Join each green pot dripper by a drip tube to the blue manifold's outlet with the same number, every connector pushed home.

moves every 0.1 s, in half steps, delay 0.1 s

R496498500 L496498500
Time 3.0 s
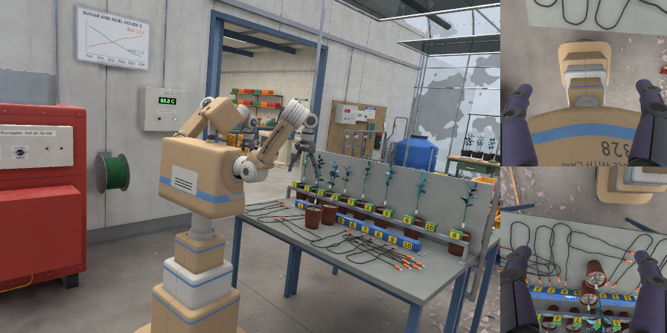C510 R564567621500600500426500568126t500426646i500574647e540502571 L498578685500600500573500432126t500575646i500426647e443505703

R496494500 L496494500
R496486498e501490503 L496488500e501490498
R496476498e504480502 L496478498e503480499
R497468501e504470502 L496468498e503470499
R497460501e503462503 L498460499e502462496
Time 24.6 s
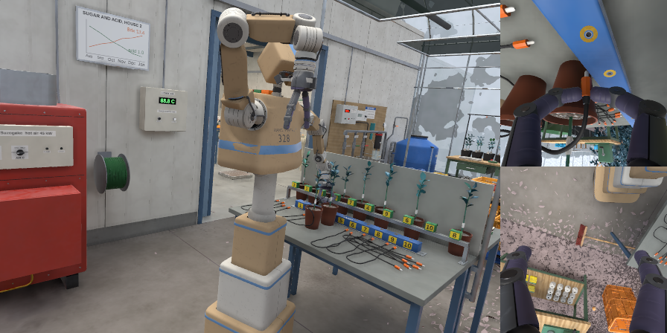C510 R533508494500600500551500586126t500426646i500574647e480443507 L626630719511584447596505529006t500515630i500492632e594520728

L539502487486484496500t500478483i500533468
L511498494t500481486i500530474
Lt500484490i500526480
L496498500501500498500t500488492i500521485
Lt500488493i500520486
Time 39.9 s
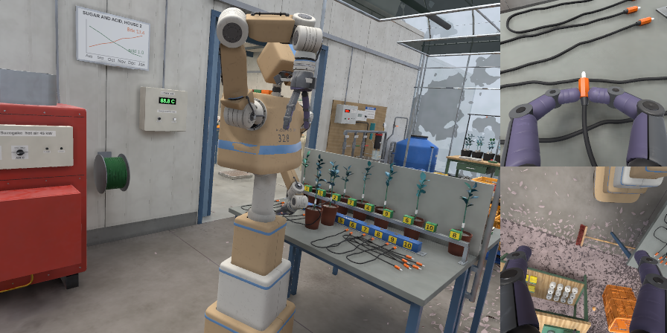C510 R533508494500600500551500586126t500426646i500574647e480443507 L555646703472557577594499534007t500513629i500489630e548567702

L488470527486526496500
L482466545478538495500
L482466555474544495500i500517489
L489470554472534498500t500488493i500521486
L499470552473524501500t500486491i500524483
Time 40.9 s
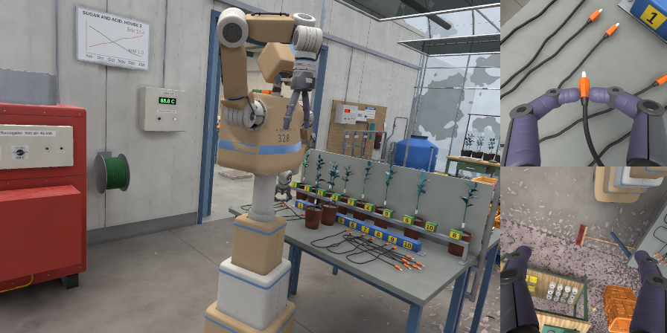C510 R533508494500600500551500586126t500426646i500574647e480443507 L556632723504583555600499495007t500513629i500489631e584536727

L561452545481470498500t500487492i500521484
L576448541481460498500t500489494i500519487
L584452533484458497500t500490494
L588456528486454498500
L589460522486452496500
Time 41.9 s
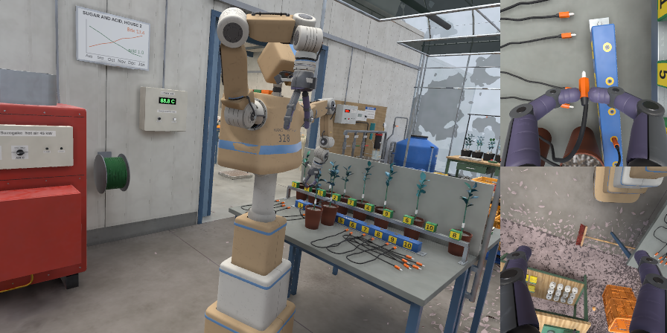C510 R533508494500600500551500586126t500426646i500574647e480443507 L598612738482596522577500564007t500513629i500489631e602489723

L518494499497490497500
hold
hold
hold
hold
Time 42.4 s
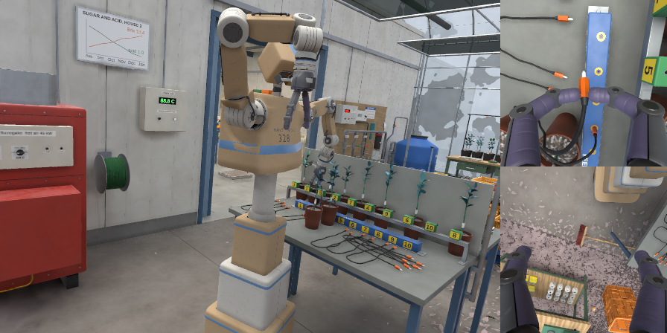C510 R533508494500600500551500586126t500426646i500574647e480443507 L604611738483597516569500572007t500513629i500489631e602488723

L496496498
L495496498
hold
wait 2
L520484494495500496500
L548472486491502491500t500491495
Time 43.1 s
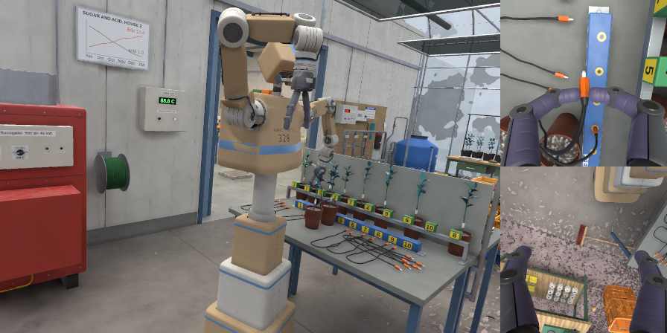C510 R533508494500600500551500586126t500426646i500574647e480443507 L604610737483597516569500572007t500513629i500489631e602488723

L575478479486506487500
L597488475482508481500
L607490471479506479500
L610488466479500479500
L601492455479490478500t500490494i500519486
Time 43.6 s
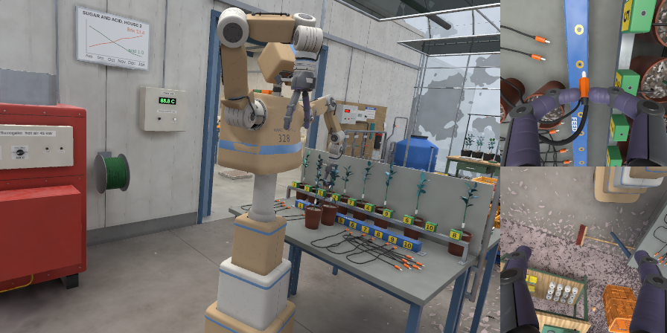C510 R533508494500600500551500586126t500426646i500574647e480443507 L627606731497600503573500569007t500513629i500489631e602487723

L598494443479482478500t500491495i500518488
L584496426479482478500
L570498413482484477500
L565498404481488474500
L563500408479490473500t500489494i500518489
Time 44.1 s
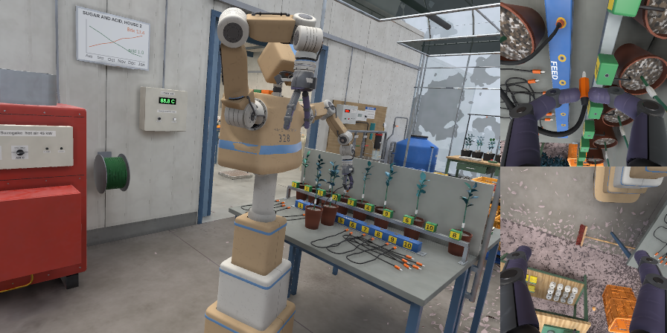C510 R533508494500600500551500586126t500426646i500574647e480443507 L653606714517597486563500578007t500513629i500489631e602495724

L575508431477488468500t500488493i500520487
L588516456473486462500
L578520491476484465500t500485491i500523484
L559520515481484469500t500483489i500526480
L529512518489490480500t500481487i500529477
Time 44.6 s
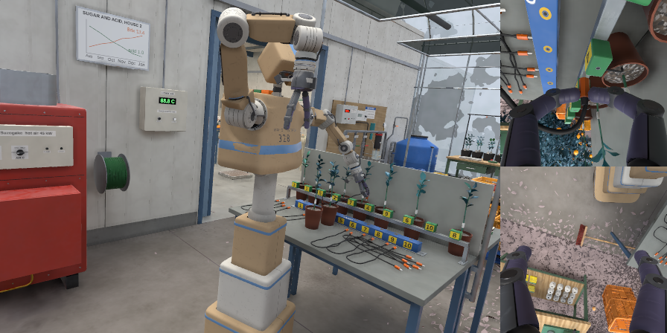C510 R533508494500600500551500586126t500426646i500574647e479443507 L675609698547583470553501584007t500513630i500489631e603509725

Lt500479485i500532473
hold
L496496500t500482488i500528478
Lt500486490i500524483
Lt500489493i500520487
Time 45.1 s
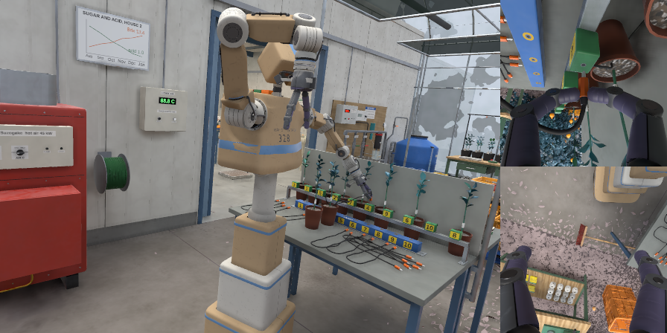C510 R533508494500600500551500586126t500426646i500574647e479443507 L679611700555577468550500587007t500512630i500489632e603513724

hold
L497496501
hold
hold
L498502499498500504500
L498506499498500510500
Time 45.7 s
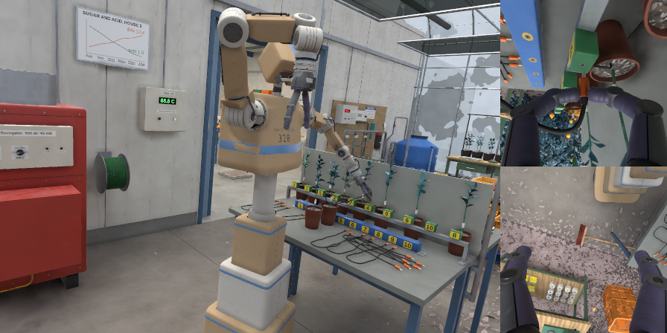C510 R533508494500600500551500586126t500426646i500574647e479443507 L679611700555577468550501587007t500512630i500489632e603513724

L498506499499500508500
L498502499
L496504498
L496504500
L496502500
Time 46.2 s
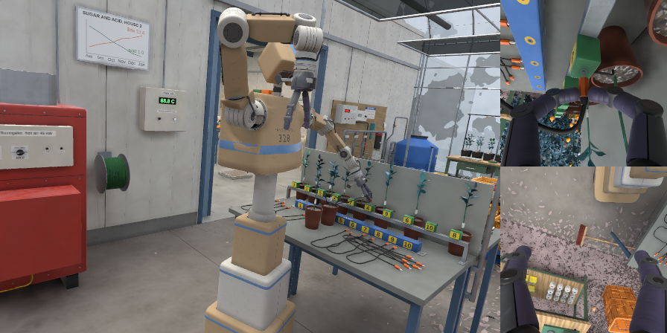C510 R533508494500600500551500586126t500426646i500574647e479443507 L679613700551579467550504587007t500512630i500489632e603516724

L497504501
Lt500486491i500523484
Lt500484489i500526481
Lt500482487i500529477
Lt500480485i500531473
Lt500478483i500534470
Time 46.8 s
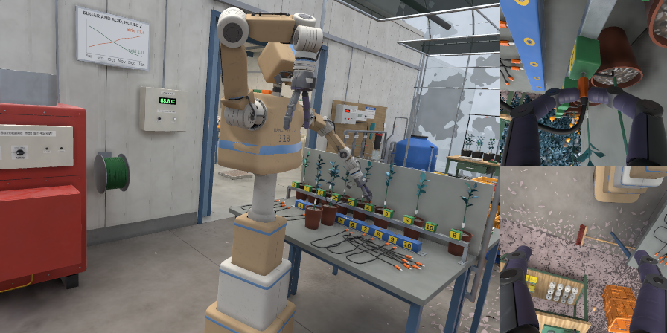C510 R533508494500600500551500586126t500426646i500574647e480443507 L679614700551579467550504587007t500512630i500489632e603517723

Lt500477482i500535468
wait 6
L496510500
L494520499
L494524499
L492530499
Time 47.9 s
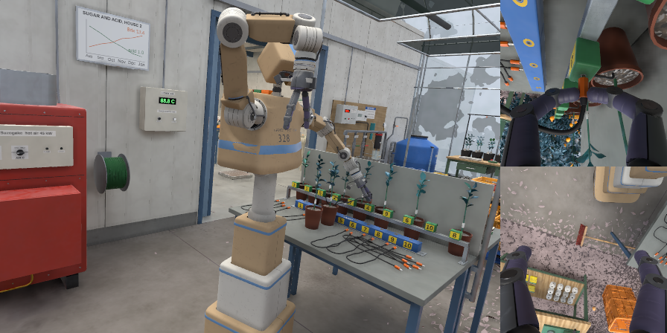C510 R533508494500600500551500586126t500426646i500574647e480443507 L679615700552579467550504587007t500512630i500488632e603518723

L492536499
L495532498
hold
L494530499
hold
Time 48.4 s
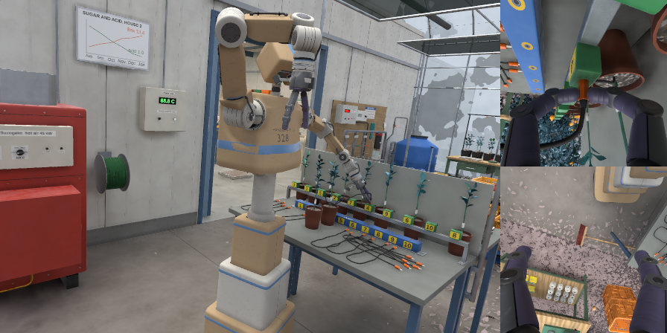C510 R532508493500600500551500586126t500426646i500574647e480443507 L679617700553578467550503587007t500512629i500488631e603521723

hold
L496510500t500482488i500529479
L495492502t500494497i500512495
L489482506t500501499i500499500
L482474512t500503499i500497500
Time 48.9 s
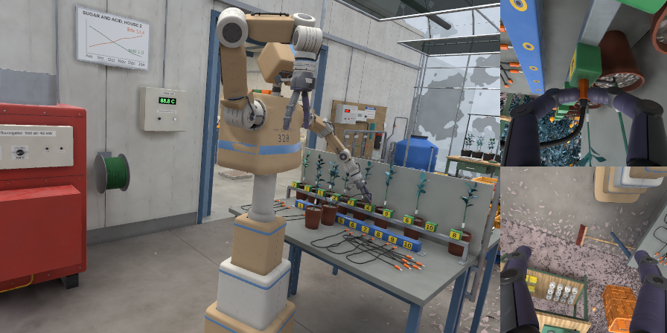C510 R533508494500600500551500586126t500426646i500574647e480443507 L679616700551580467550504587007t500512630i500489632e603519723

L469464519t500506500i500495499
L456460524501498503500t500508501i500491499
L437454529509492515500i500492499
L421450535515484531500i500493499
L415458532519474546500i500498499
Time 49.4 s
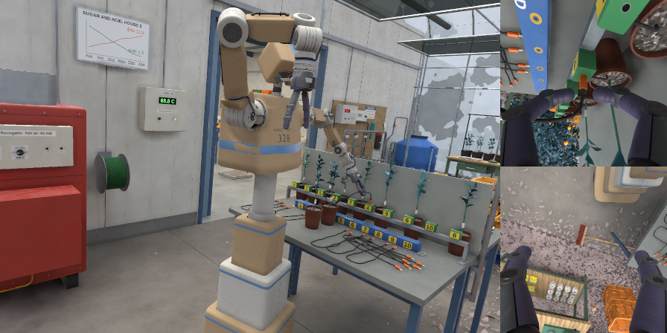C510 R533508494500600500551500586126t500426646i500574647e479443507 L669608706548583471547503588022t500519630i500481631e602503725

L419472529522468554500i500501500
L426480528520466557500
L431486532516464558500
L436488535510460555500
L436490539505452553500
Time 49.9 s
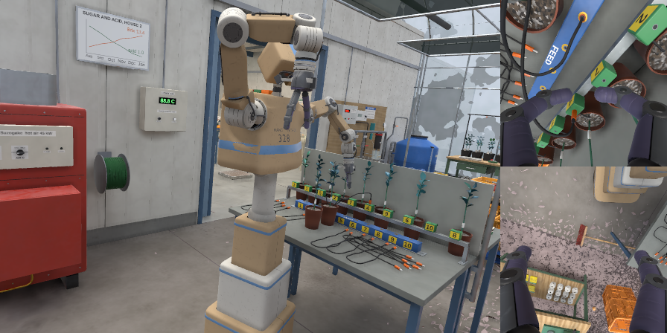C510 R533508494500600500551500586126t500426646i500574647e480443507 L648602715510599495518503598024t500521630i500480630e604490722

L437494544500444544500
L440500546498440534500
L441506539495434526500
L440516530494432519500
L440528512493434515500
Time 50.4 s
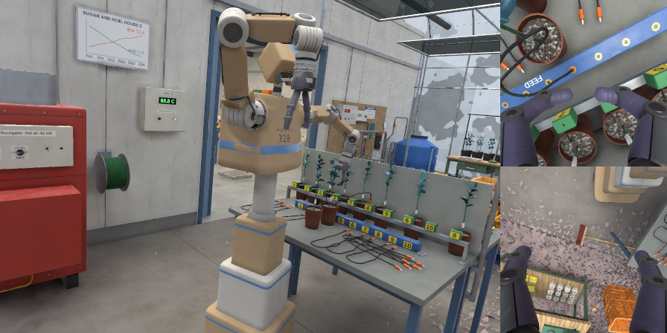C510 R533508494500600500551500586126t500426646i500574647e479443507 L632602726476596489465502594024t500521630i500480630e606501722

L435540499494434513500
L431546487491434511500
L429552482488434512500
L429556482487432510500
L435558484489432506500
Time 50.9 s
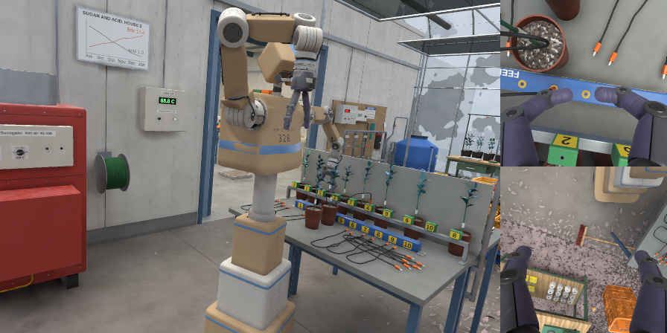C510 R533508494500600500551500586126t500426646i500574647e479443507 L616614725478591466417501556024t500521630i500480630e601503726

L444556488490432502500
L451552496491432500500
L458548501492432499500
L463544505495430498500
L462536511493430497500
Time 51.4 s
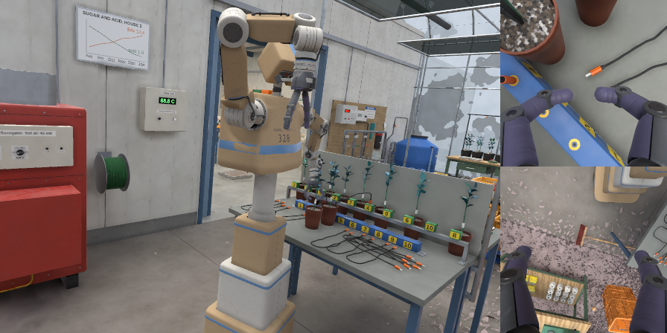C510 R533508494500600500551500586126t500426646i500574647e480443507 L603629722502587450400500496024t500521630i500480630e596519727

L460528515492432494500
L457518513490434493500e421548511
L455510513489438491500e408528516
L450502515489438486500e389518518
L442496516488436484500e370514512
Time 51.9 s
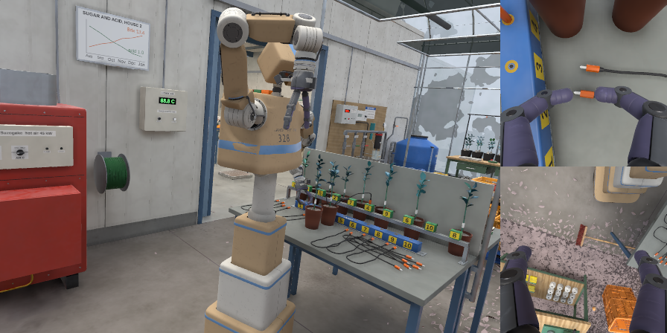C510 R533508494500600500551500586126t500426646i500574647e480443507 L594636725534581453420499439024t500521630i500480630e578534730

L446490518488442482500e376510499
L455488517492452483500e393510489
L473492512496470489500e432506489
L489496504
L498498499501498498500
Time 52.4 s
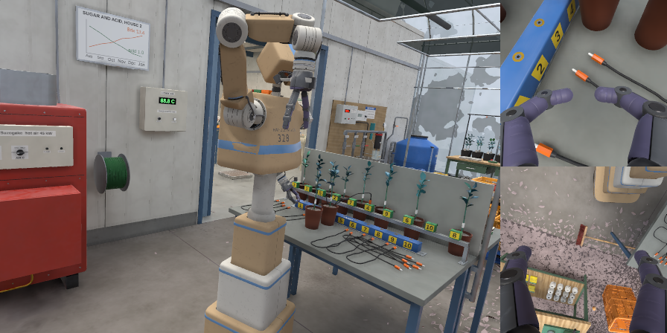C510 R533508494500600500551500586126t500426646i500574647e480443507 L582635729563571469456499410024t500521630i500480630e550537730

hold
Lt500502500i500498500
L507506494499492497500
L518516488497482492500t500501500
L528526482495472487500
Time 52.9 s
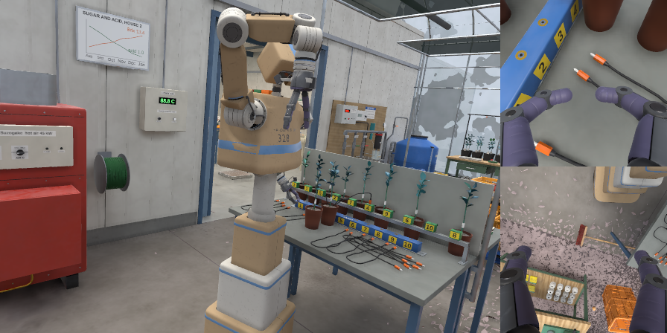C510 R533508494500600500551500586126t500426646i500574647e480443507 L583635729565570471459500409026t500522630i500479631e549538729

L532536477495466482500
L533542480497466483500
L530542483498470486500
L522540486498478490500
L512536492
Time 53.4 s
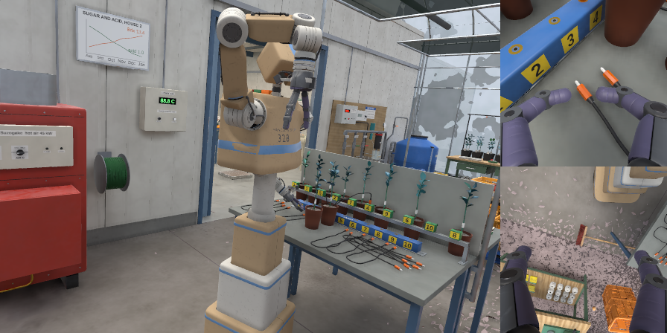C510 R533508494500600500551500586126t500426646i500574647e480443507 L592645725580559489486500401027t500522630i500478631e541553716

L505528498
L500520500
L497510501e498512486
Le496500498
L500498500
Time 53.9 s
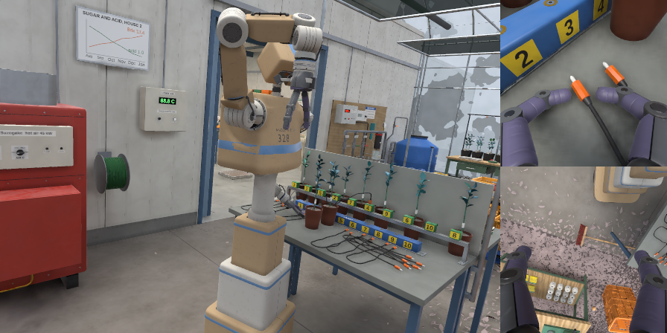C510 R533508494500600500551500586126t500426646i500574647e480443507 L593652724582557492490499400027t500522630i500478631e541561707

hold
hold
hold
hold
L502500501
hold
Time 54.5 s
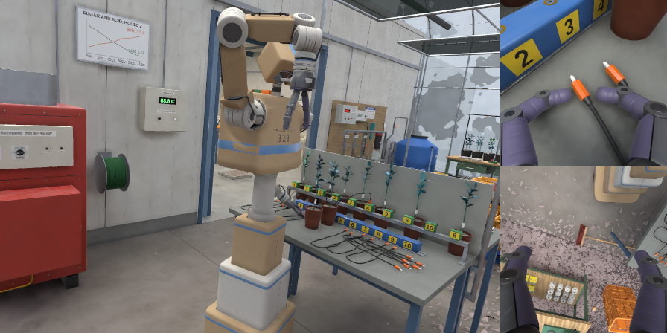C510 R533508494500600500551500586126t500426646i500574647e480443507 L593652724581557492490500400027t500522630i500478631e541561707

hold
hold
L500500500
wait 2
Lt500495500i500505500
hold
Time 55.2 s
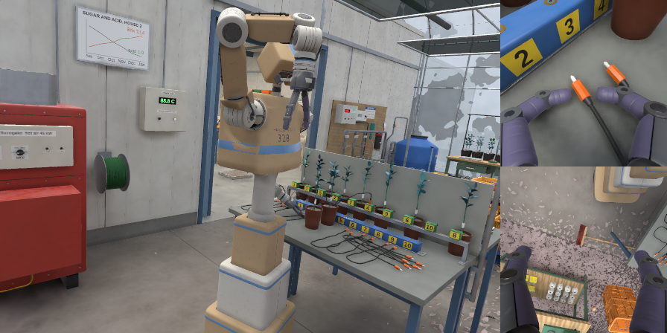C510 R533508494500600500551500586126t500426646i500574647e480443507 L594652724582557492490500400027t500522630i500478630e541562706

Lt500495500
Li500505500
Lt500498500i500505500
Lt500498500
Lt500497500i500505500
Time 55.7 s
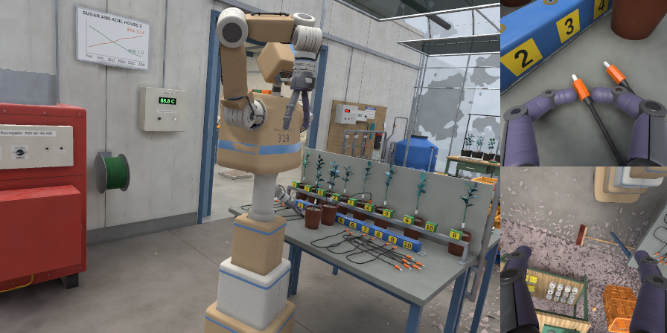C510 R533508494500600500551500586126t500426646i500574647e480443507 L594653724581557492490500400014t500516630i500485630e541562706

Lt500497498i500506497
Lt500489493i500518488
Lt500482487i500528477
Lt500485490i500523482
L502490501t500487493i500521486e494486517
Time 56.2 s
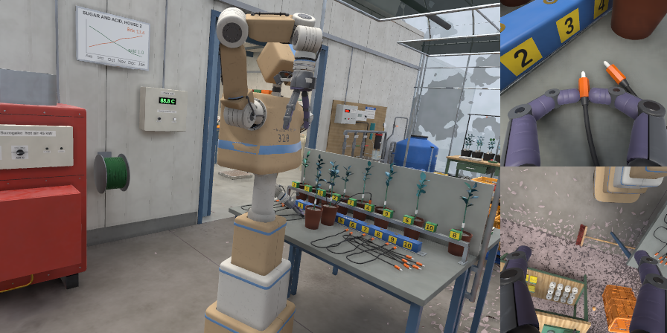C510 R533508494500600500551500586126t500426646i500574647e480443507 L594653724581557492490499400008t500513628i500489629e541562706

L503482499t500491496i500516491e490472533
L504472500e490460542
L507464499e493456545
L505474498e497470527
Le499490508
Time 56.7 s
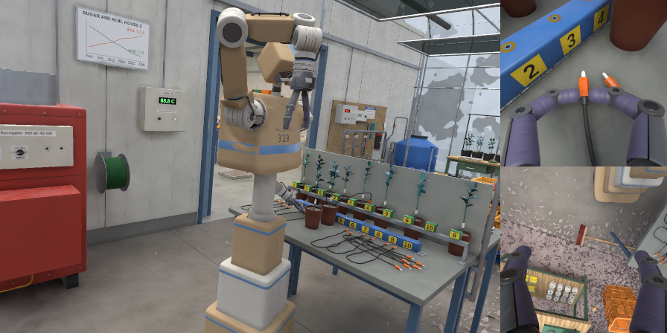C510 R533508494500600500551500586126t500426646i500574647e480443507 L595647724581558492490500400007t500513629i500489630e539554715

hold
hold
L501490492500516504500
L500484485501532512500
L498490479504546520500t500490495i500518489
L500498476508556526500i500518488
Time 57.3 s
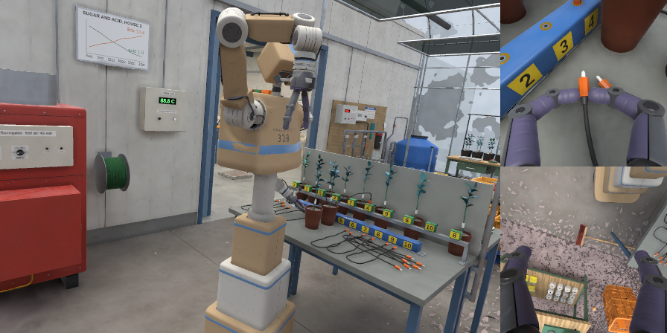C510 R533508494500600500551500586126t500426646i500574647e480443507 L595645722578561483479500402007t500513629i500489630e542548720

L499504478512560527500t500488493i500521485
L498502484516562527500t500486491i500524482
L500498496521560527500t500484489i500526478
L499492506525560527500t500482487i500529475
L500486515530556526500t500480485i500531471
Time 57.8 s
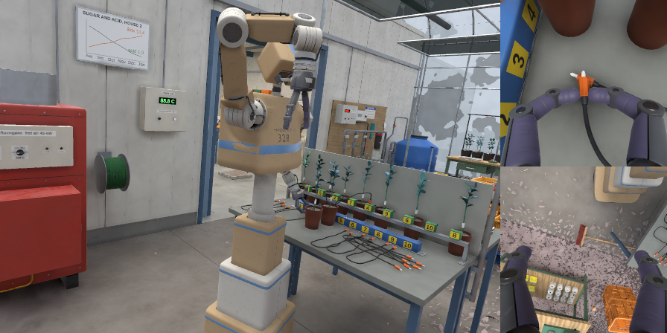C510 R533508494500600500551500586126t500426646i500574647e480443507 L594646717544580459432500427007t500513629i500489630e564535731

L501482522535554524500
L503482528539552522500t500478485i500533471
L505482528542550519500
L507478529546550514500
L508474530548550510500i500533469
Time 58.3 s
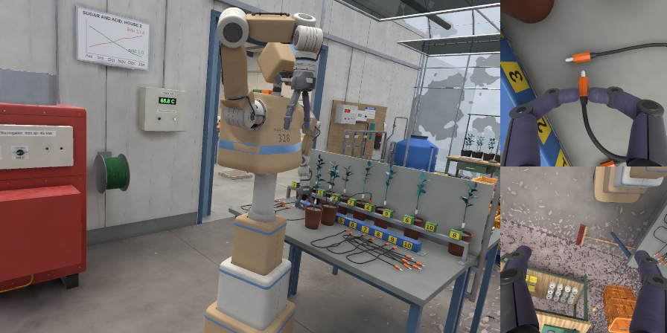C510 R533508494500600500551500586126t500426646i500574647e480443507 L594643723508597476405500468007t500512629i500488631e590519730

L510470531550548507500
L516468533549546502500
L521466536550544496500
L524466539552544492500
L531470543553540489500
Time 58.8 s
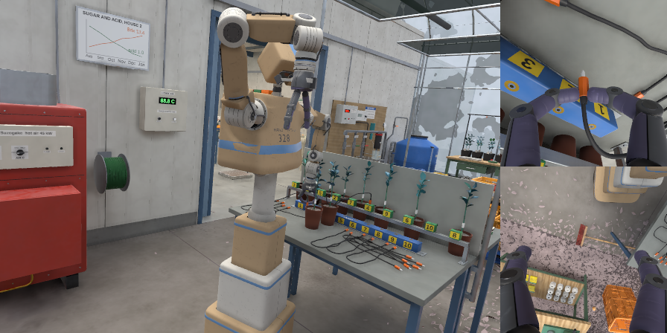C510 R533508494500600500551500586126t500426646i500574647e480443507 L598636734504598521401501513007t500512630i500488631e600511726

L539476544553536484500
L544490539548526482500
L540502529539514482500
L522502514522506490500
hold
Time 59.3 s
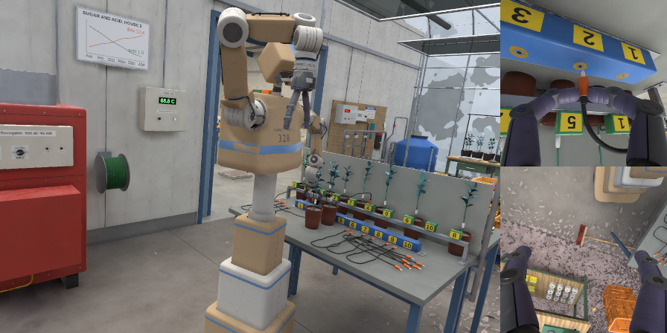C510 R533508494500600500551500586126t500426646i500574647e480443507 L609631745526578557409500541007t500512630i500488631e594520728

Lt500480486i500532470
L496498500501498498500t500484488i500529475
Lt500487491i500525480
Lt500490494i500520485
L498498499t500491495i500519486
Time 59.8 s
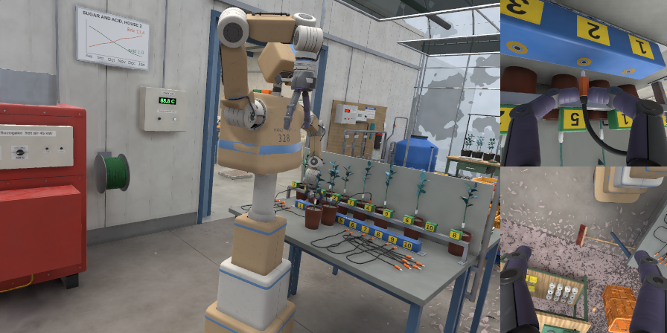C510 R533508494500600500551500586126t500426646i500574647e480443507 L610631746527576559409500541007t500512630i500489631e593522728

hold
L496500498502500501500
L495506498505500504500
L495508498504500506500
L496506498
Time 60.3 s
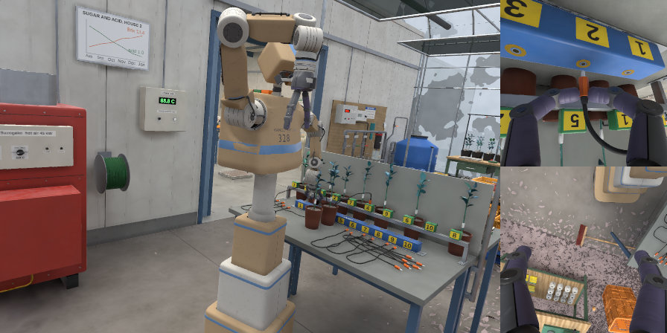C510 R533508494500600500551500586126t500426646i500574647e480443507 L610633746526575561409498541007t500512630i500489631e592524728

L496504500
L496504500
L498504499
L498506499t500489494i500520485
Lt500487492i500523482
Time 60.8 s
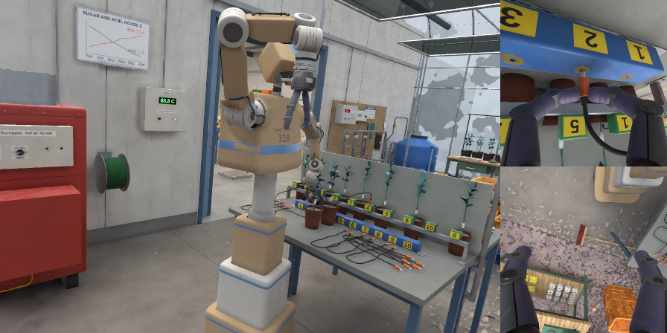C510 R533508494500600500551500586126t500426646i500574647e480443507 L609634746525575561409496541007t500513630i500489631e591526728

Li500523483
L497502501i500523482
Lt500484490i500526479
Lt500482489i500528476
Lt500480486i500531472
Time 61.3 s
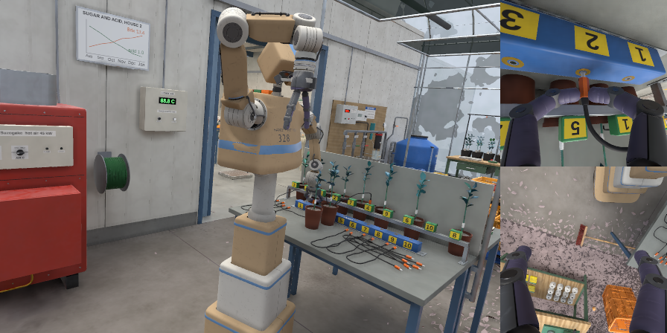C510 R533508494500600500551500586126t500426646i500574647e480443507 L610635746525575561409497541007t500513630i500489630e591526728

Lt500478485i500533469
hold
hold
L496508500
L496514500
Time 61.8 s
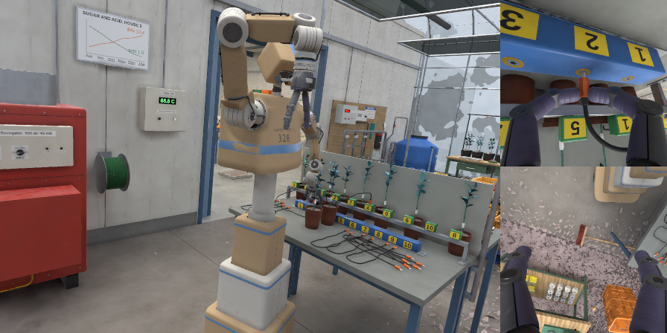C510 R533508494500600500551500586126t500426646i500574647e480443507 L609635746525575561409497541007t500512630i500489631e591526728

L496518500
L495520502
L496520505
L496518505
L496514505t500478483i500532472
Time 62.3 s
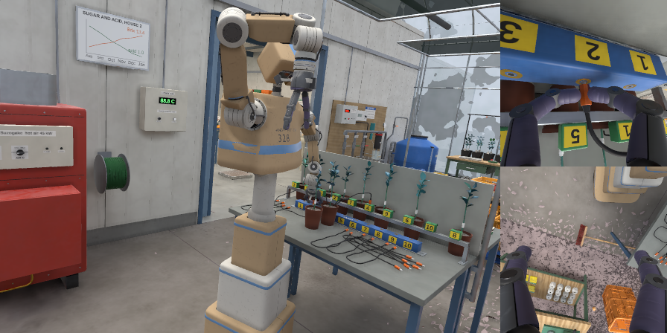C510 R533508493500600500551500586126t500426646i500574647e480443507 L609638746525575561409497541007t500513631i500489629e589530728

hold
hold
hold
hold
hold
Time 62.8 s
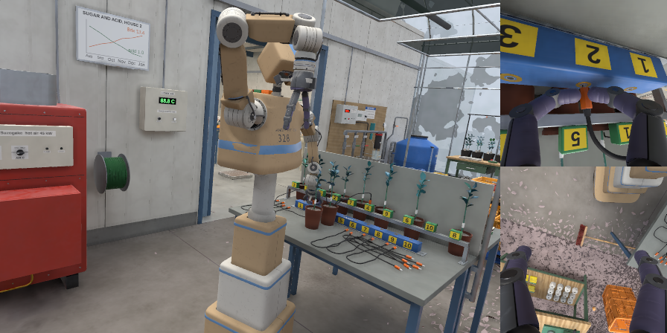C510 R533508493500600500551500586126t500426646i500574647e480443507 L609639745525575561409497541007t500513630i500489629e588531728

hold
hold
hold
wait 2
L498504504t500479484i500530476
L499500502t500490494i500516491
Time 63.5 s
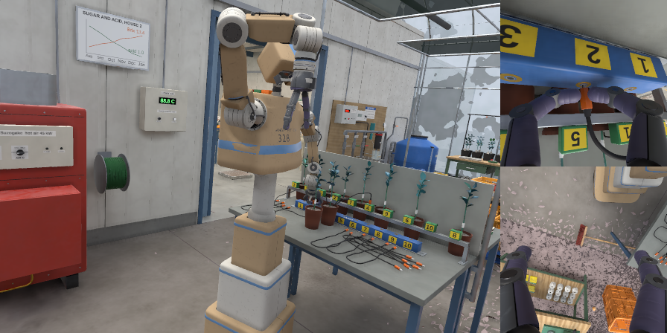C510 R533508493500600500551500586126t500426646i500574647e480443507 L609639745525575561409497541007t500513631i500489629e588531728

L499498502t500501500i500501500
L499496502t500503500i500498500
L497488501t500505500i500496500
L497478501i500495500
L497472501
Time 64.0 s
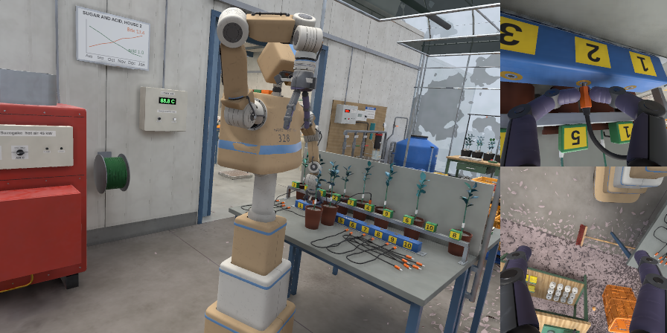C510 R533508494500600500551500586126t500426646i500574647e480443507 L609638745525575561409497541011t500516631i500488630e589529728

L496474500
L496482500i500498501
hold
hold
hold
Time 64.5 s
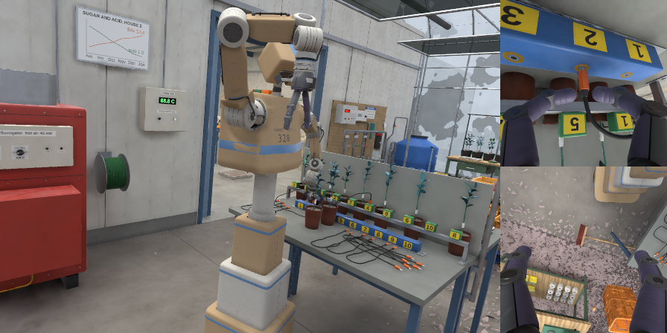C510 R533508494500600500551500586126t500426646i500574647e480443507 L609633746525575561409497541018t500518631i500484630e591525728

hold
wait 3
L495498502
L494498504
hold
hold
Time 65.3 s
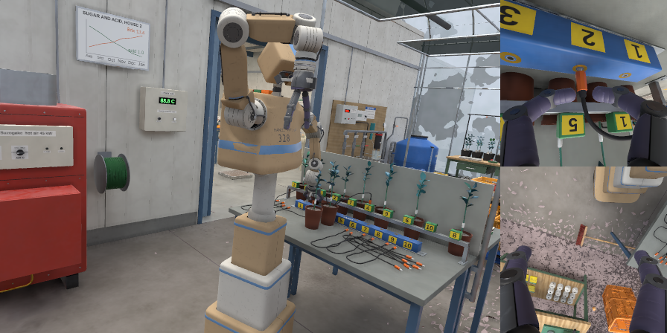C510 R533508494500600500551500586126t500426646i500574647e480443507 L609634746524575561409497541018t500518631i500483631e591525728

hold
Lt500494499i500505500
hold
Li500505500
Lt500497500i500505500
Lt500497501i500499500
L496498500t500497500
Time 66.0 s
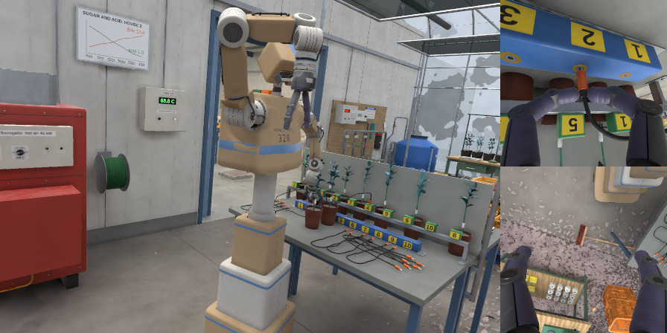C510 R533508494500600500551500586126t500426646i500574647e480443507 L609634746525575561409497541008t500512630i500488631e591525728

L496498500t500496496i500511493
Lt500490491i500522485
Lt500485488i500529478
Lt500484488
Li500529479
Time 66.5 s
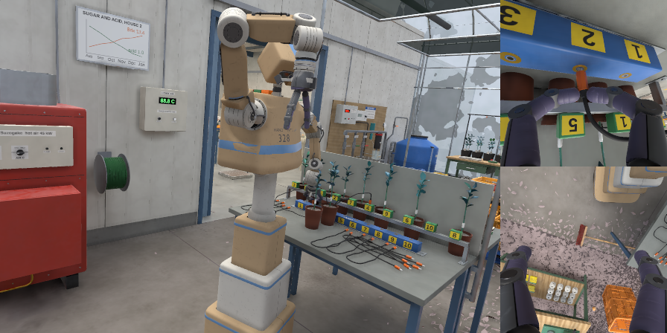C510 R533508494500600500551500586126t500426646i500574647e480443507 L609634746525575561409497541007t500512630i500488631e591525728

Lt500483487
hold
hold
L497504501
L500512500
L498516499500500500500
